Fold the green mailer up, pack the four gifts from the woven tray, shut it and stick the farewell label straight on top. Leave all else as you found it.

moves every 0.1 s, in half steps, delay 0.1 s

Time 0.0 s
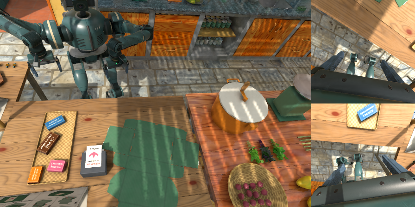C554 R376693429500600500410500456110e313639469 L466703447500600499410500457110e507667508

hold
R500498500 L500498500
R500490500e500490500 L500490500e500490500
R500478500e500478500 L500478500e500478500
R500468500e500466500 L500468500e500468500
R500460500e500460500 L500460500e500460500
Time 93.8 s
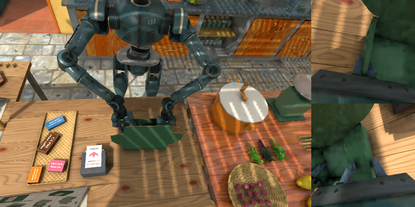C554 R489737369523594474403522492048e415653414 L545747368504588452400501493009e599666432

R500522497495500521495
R497530498489500522500
R496538495486500520493
R493542495488500513500
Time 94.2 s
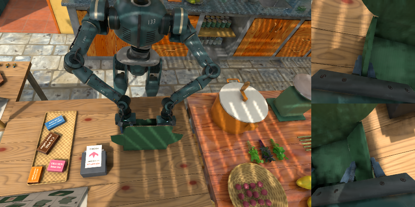C554 R488741368507594468400505491041e422653412 L545747368505588452400501492009e599666431

R495536497491500506497
R492526497
R493514495497500500476
R491502496
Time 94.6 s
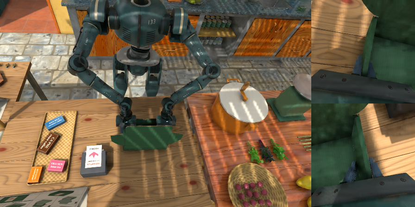C554 R487747367503593463400500491033e426657413 L545747368504588452400501492009e599666432

R491498499500500500490
R490498497500500503490
R490496497500500503490
R490496497499500504490e503486495
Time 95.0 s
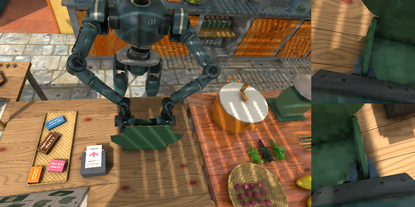C554 R485746367504593463400501492024e424657413 L545747368504588452400501492009e599666431

R493496500500500507490e509488494
R496498499500500507490
R498500499499500504491
R498500499500500503492
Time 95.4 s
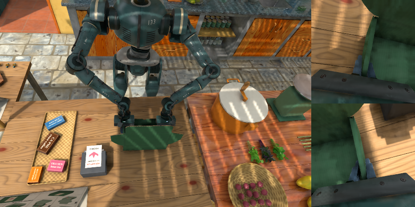C554 R484746367502593462400499492014e424655412 L544747368504588452400500492009e599666431

R503500500500500503494
R503500500500500503495
R503502500499500502500
R501508498492500501500
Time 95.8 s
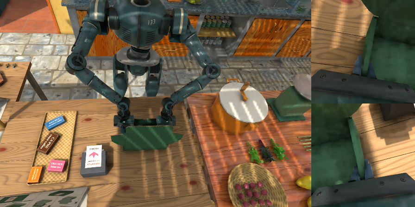C554 R484746367502593463400499492009e424655412 L545747368504588452400500492009e599666432

R502514497484500501500
R501518496480500500507
R501522496480500503500
R498524499488500503500
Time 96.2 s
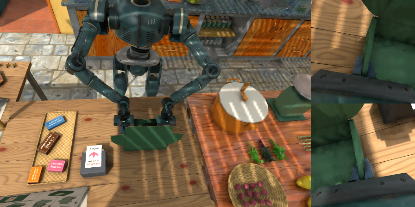C554 R484747366503588453400499491010e423657413 L545747368505588452400501492009e599666431

R500518500494500501507
hold
hold
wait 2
R499526502
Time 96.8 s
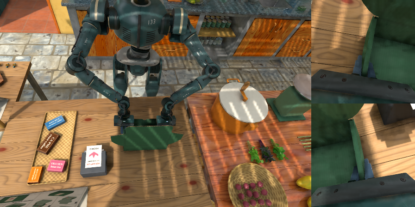C554 R484747366503587451400499491009e423658413 L545747368505588452400501492009e599666431

R499534502
R499538502
R499540502
R499540502
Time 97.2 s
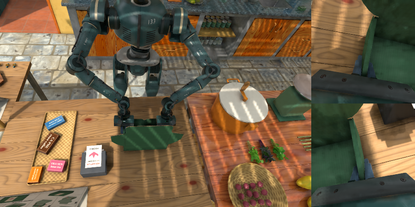C554 R484747366503587452400499491010e423658413 L545747369505588452400501492009e599666431

R499538502
R499522502
R499508502e506502499
R500506500
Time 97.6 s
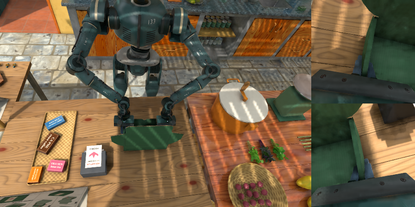C554 R484748366503588452400499491010e423658413 L545747369505588452400501492009e599666431

R500506500
hold
hold
R500508500496500502526 L501506498500502500527
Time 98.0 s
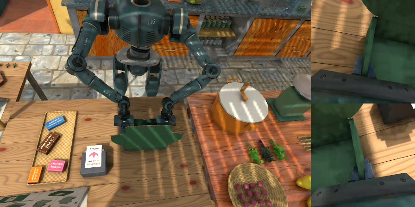C554 R484747366503587451400499491010e423657413 L545747369505588452400501492009e599666432

hold
hold
L501504498498500499500
hold
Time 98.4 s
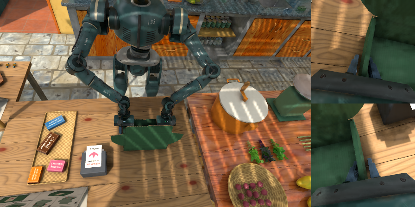C554 R484747366503587451400498491032e424657413 L545747369504588452400501493031e599666432

hold
R501486506500504500540 L499482504503500500500
R502444514503508500540 L499442512507502500500
R500410514504510498540e476444493 L501406516507502500500e529448501
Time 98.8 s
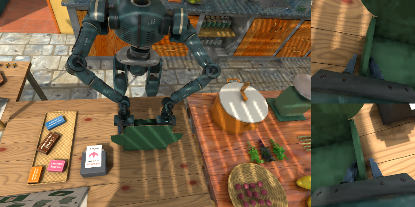C554 R484746366502588452400498492040e423657413 L545746369504588453400501493036e600666432

R493404517504510498539e472438495 L508398520509504501500e533444506
R477422511506508499500e466448500 L525408520512504501500e538442515
R459446502506508499500e458462507 L546420521512504501500
R433470494507508500500e441472517 L564428521512504501500
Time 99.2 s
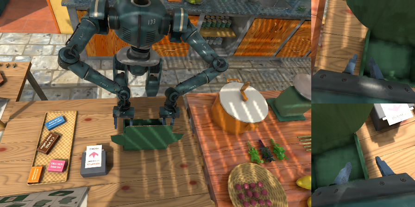C554 R482728369500589454400499499076e417645412 L547726373503591459400501495036e607654433

R411488488508510499500e434482524 L578438522512504501500
R397500483508510499500e429486530 L586444520512504501500
R395504481508510499500e431490534 L589448520512504501500
R394504480508510499500e438492535 L588446519512502501500
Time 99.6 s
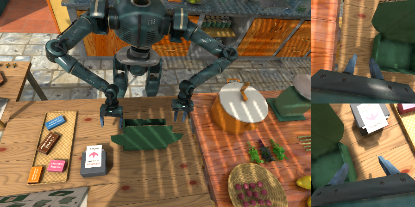C554 R464724367498591459400500505088e404641417 L563712378501594466400500498036e618645444

R394504480508510499500e447494533 L586446520512502501500
R392506482508510499500e452492532 L567458516510502500500
R394504483507512500500 L533480509
R394504480507512500500
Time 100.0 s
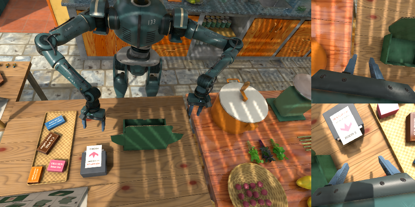C554 R442725363496594465401501513088e391639424 L580701382500596473400500500036e625639456

R394504480508510499500
R394506483508510499500
R394504483508510499500e479502519
R392504482508510499500e486500517
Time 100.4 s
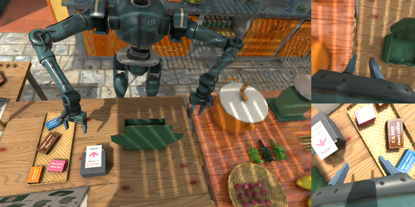C554 R419726359494596471402500520088e384640431 L581701382500597474400500500036e625639457

R394504480506512499500e489504512
R392506482506512499500
R394506483508510499500
R420500485506508499500
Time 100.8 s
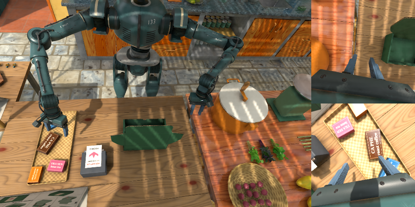C554 R396727356494597477404500528088e382641433 L581701382500597474400500500036e625639457

R463502493
R491500499
hold
hold
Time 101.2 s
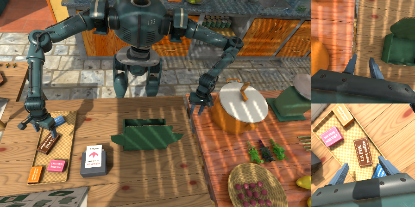C554 R385727354494598480405500532088e382643433 L581701382500597474400500500036e625639457

hold
hold
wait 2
R498536489502500501488
R495572479502502501500
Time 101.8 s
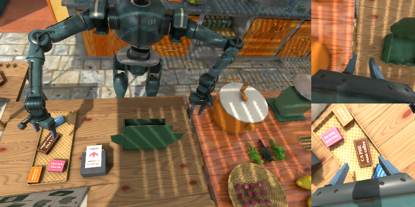C554 R385727353493598479405500532088e382643433 L581701382500597474400500500036e625639457

R496580482
R495562487
R495550489
R497546490
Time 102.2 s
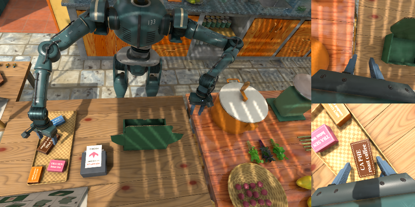C554 R384742350493598481405500533076e390653428 L581701382500597474400500500036e625639457

R499530494
R498512499500500500473
R494500501
R493500503
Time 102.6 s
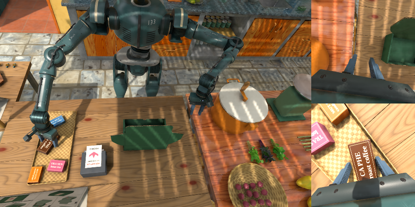C554 R384747349493598480405500532067e396659426 L581701382500597474400500500036e625639457

hold
R499494502
R502462501500496500500e475464507
R509428501500492500500e460440511
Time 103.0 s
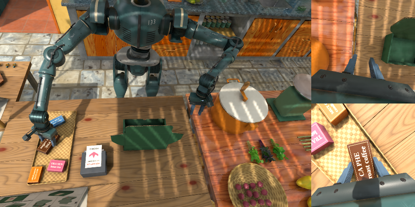C554 R383746349493598481405500532057e395658426 L581701382500597474400500500036e625639457

R530424507500492500490
R558442512500492500500
R582460517500492500500
R596468520500492500500
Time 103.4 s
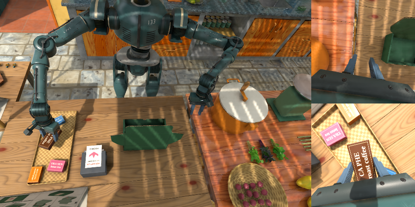C554 R392732351494598480404499526056e387647429 L581701382500597474400500500036e625639457

R605474521501490498500e503474492
R605476521501490498500e509472491
R605476521501490498500e514476488
R605476521500490500500e521480481
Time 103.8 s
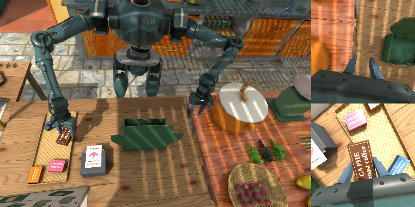C554 R414726356496598479402500520056e387641428 L581701382500597474400500500036e625639457

R605476521500490500500
R607476522500490500500
R604476523501490498500
R605476521501490498500e540486472
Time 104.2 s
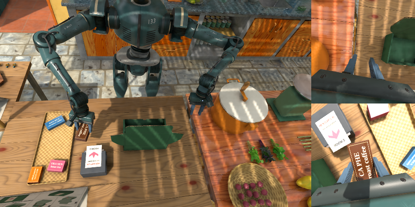C554 R436721360497598479401499512056e392637424 L581701382500597474400500500036e625638457

R605476521500490500500e545486468
R607476522500490500500e550486472
R605476521500490500500e555490471
R605482521500490500500e563492471
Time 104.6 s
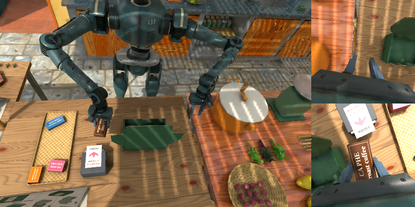C554 R459716365499598479400500505056e401635418 L581701382500597474400500500036e625639457

R606492517501490498500e570500471
R606504510501490498500e579506473
R605518501500492500500
R603530493498490499500
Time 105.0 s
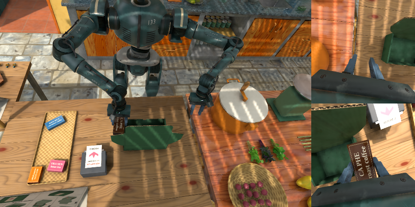C554 R481716368500598480400500498056e416634412 L581701382500597474400500500036e625639457

R601538486498490499500
R592536485498490499500
R559522490
hold
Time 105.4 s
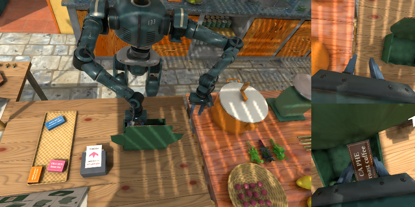C554 R502723365502598479400500491056e436642409 L581701382500597474400500500036e625639457

R500500497
hold
R500500500
R500504500
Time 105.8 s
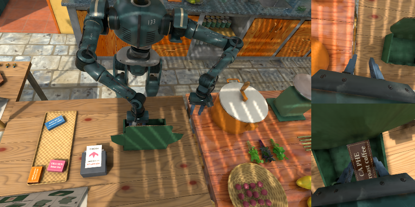C554 R502723365502598479400500491056e439643409 L581701382500597474400500500036e625639457

R497528498
R497554493e514528505
R497566493e521536505
R500566493e521540508
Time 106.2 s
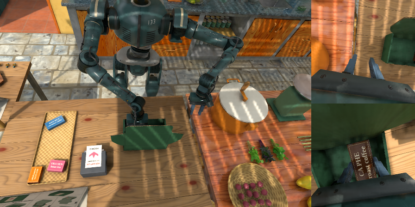C554 R502731364502598479400500491056e440647409 L581701382500597474400500500036e625639457

R499568494e522544511 L500500500
R497564493e525542510
R498548496
R498532499
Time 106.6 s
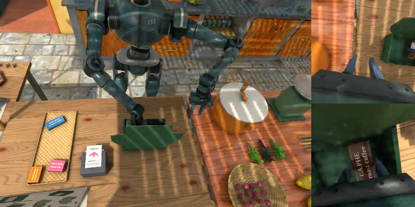C554 R502745363502598479400500491056e445656411 L581701382500597474400500500036e625639457

R500518500
R500512500
hold
R500512500500500500514
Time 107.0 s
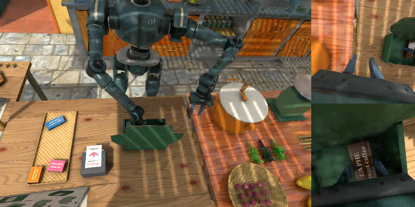C554 R502747363502598479400500491056e447659412 L581700382500596474400500500036e625639457

hold
hold
hold
R500492500
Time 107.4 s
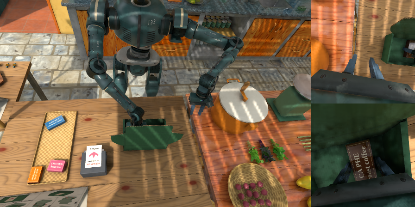C554 R502749363502598479400500491070e447660413 L581701382500597474400500500036e625639457

R500470500
R500444500500502500509
R498418503503510500500
R495408507504516498500e472440485
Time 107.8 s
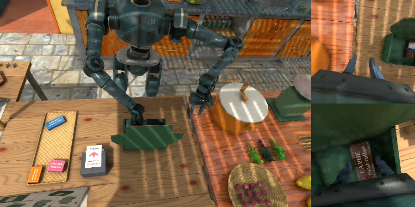C554 R502741363502598479400500492075e445656411 L581701382500597474400500500036e625639457

R480420508504518498500e461444489
R459444510503516500500e450456494
R432468513503518500500e435470498
R409486514506520499500e420478505
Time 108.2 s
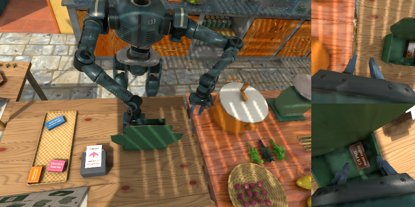C554 R496726365500598481400501505079e436644409 L581701382500597474400500500036e625639457

R395498513506522499500
R391502515504522498500
R391506515504522498500
R392504514506520499500e415490530
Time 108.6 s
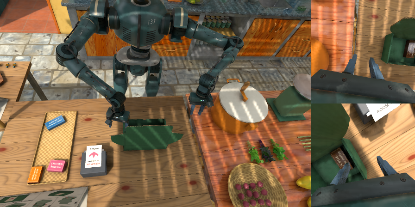C554 R473725368499599484402502521079e418641411 L581701382500597474400500500036e625639457

R393504515506520499500e423488531
R392502514504522498500e424490537
R391502515504522498500e425494542
R391504515506522499500e431496544
